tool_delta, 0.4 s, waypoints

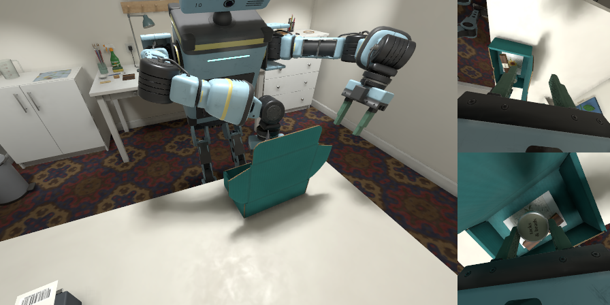R 112 483 518, 1 99 -17, -100 0 -7, 52. L 348 335 547, -31 94 -16, 42 -2 -91, 60. Base. Camera 1391, -2 62 79, 100 2 0

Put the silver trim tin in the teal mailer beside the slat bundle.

R492490564500501500494 L500500500 B500500500
